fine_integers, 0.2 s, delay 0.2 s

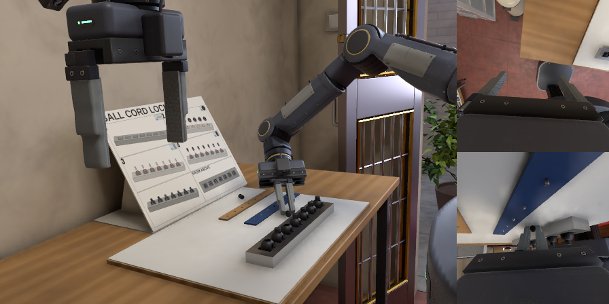R 490 -253 27, -37 64 -67, -87 -50 0, 11. L 418 341 297, 0 0 -100, 0 -100 0, 110. Camera 151 675 369, 45 -87 -20, -89 -45 -5
49007,-25272,2652,-22061,12737,9860,1059,41765,34119,29725,-31410,0,34,11000

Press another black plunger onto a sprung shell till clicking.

48674,-24339,7476,-23226,12652,9008,778,41747,34064,29757,-31411,1,15,11000
